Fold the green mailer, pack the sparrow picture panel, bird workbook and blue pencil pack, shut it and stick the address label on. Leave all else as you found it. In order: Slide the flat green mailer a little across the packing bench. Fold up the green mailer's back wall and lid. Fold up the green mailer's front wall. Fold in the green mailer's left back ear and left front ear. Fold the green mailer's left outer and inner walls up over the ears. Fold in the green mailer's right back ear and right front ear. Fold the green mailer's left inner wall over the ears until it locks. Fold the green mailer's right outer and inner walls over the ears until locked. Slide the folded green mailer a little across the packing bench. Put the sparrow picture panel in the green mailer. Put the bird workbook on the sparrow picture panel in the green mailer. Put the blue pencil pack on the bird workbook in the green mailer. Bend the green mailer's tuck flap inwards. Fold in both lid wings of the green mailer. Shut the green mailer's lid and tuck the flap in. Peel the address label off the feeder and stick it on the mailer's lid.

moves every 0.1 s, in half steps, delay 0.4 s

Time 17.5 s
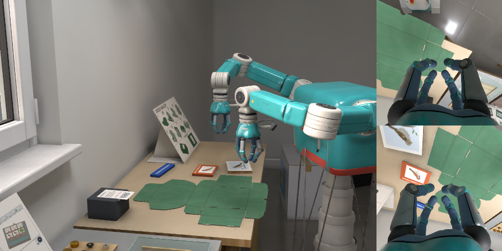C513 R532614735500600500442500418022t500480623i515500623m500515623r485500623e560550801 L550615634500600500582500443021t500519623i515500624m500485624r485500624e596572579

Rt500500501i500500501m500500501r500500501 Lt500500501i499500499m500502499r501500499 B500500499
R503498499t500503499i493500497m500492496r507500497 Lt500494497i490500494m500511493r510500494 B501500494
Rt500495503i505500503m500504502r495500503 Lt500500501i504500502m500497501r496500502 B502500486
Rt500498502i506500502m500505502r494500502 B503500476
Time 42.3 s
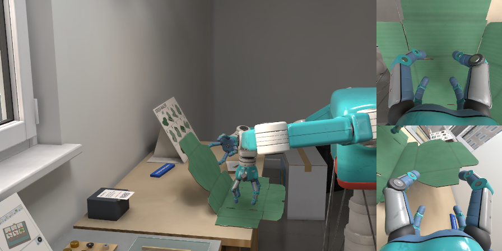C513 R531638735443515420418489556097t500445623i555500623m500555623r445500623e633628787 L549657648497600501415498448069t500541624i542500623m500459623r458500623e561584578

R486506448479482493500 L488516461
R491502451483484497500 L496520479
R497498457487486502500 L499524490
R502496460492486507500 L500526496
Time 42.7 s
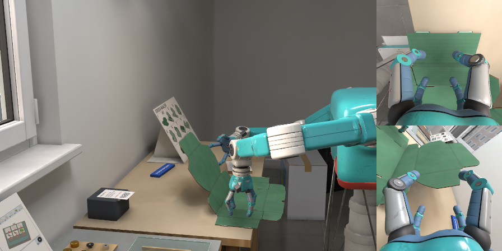C513 R530639733445513417416493554097t500445623i555500623m500555623r445500623e631629785 L543659626500600500414500448069t500542624i542500623m500459623r458500623e567582561

R521490463500484525500 L501516498
R538486469507484541500
R547488474509482544500e513512501
R549490479512478544500 Li499500500
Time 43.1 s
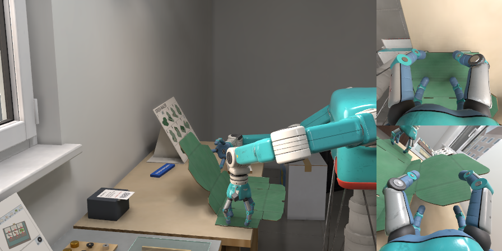C513 R528640722456503410410503544097t500445623i555500623m500555623r445500623e623632775 L540663620500600500414500448069t500542624i542500623m500459623r458500623e569584558

R553498484513478546500
R555504488514480549500
R555510492512476553500 Lt500500499r500500501
R552518497511470554500
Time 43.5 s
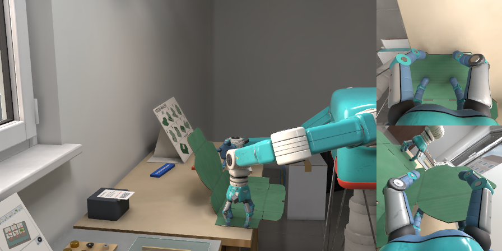C513 R535638715469497405408478531097t500445623i555500623m500555623r445500623e624634772 L540664620500600501414500448070t500542623i542500623m500459623r458500623e569585558

R548526500512464555500
R544530500517460556500e475482495 Lm500499501
R539528499520454553500e463468497 Lt500500501i498500501
R534528501527450550500r501500500 Lr499500501
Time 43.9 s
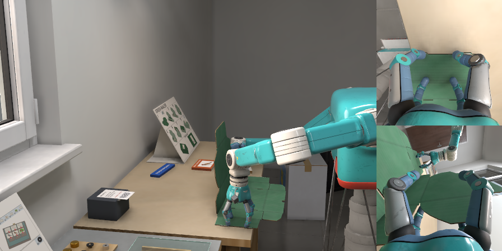C513 R548639712487498401419442512097t500445623i555500623m500555623r445500623e626637772 L540664620500600501414500448070t500542623i542500623m500459623r458500623e569585558

R522528501532448541500
R514528503535448531500
R509524505536452525500
R507520504537456523500
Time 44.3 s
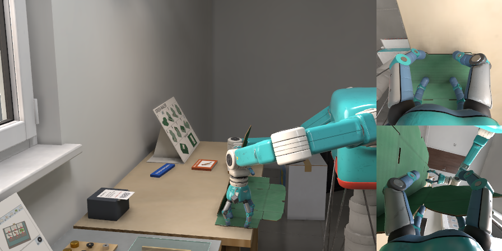C513 R558645712516511402451415483097t500445623i555500623m500555623r446500623e621633771 L540664620500600501414500449070t500542623i542500623m500459623r459500623e569585558

R503514502538460522500e459452484
R504514500539464517500r501500500e464450486
R507518499533472514500e477468492
R511522497527482513500r502500501
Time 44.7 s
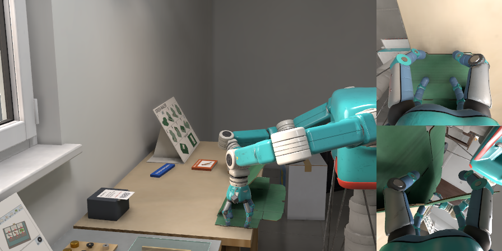C513 R563652714544541421488415449097t500445623i555500623m500555623r445500623e610623767 L540664620500600501414500449069t500541623i542500623m500459623r459500623e569585558

R513522498521490507500 Lm500498500
R513522498515494502500
Rr504500503 Li498500500
hold
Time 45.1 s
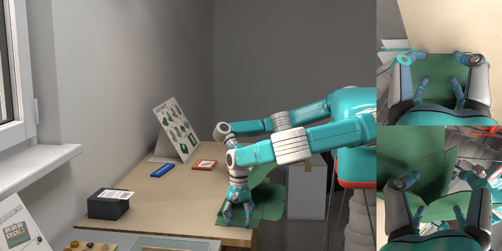C513 R563654715552567448518431430097t500445623i555500623m500555623r444500622e603613765 L540664620500600501414500449069t500541623i542500623m500459623r458500623e569585558

Rr505500504
hold
Rr506500504 Li497500501
hold
